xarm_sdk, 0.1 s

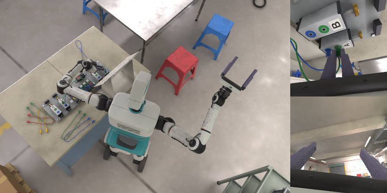R 381 -536 861, 74 -25 63, -13 -96 -24, 128. L 483 441 85, 51 -41 -76, 61 79 -2, 12. Base. Camera -581 -115 1995, 44 5 -90, 31 -94 10
right.set_servo_cartesian([380.7, -535.8, 860.8, -20.6, -48.1, -172.2])
right.set_gripper_position(850)
left.set_servo_cartesian([482.8, 441.4, 85.0, -178.4, 40.9, 143.2])
left.set_gripper_position(83)
base.move(0.0, 0.0, 0.0)

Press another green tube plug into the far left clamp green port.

right.set_servo_cartesian([382.1, -534.6, 861.1, -20.6, -48.1, -172.2])
left.set_servo_cartesian([480.7, 442.8, 70.2, -178.3, 39.5, 143.3])
left.set_gripper_position(1)
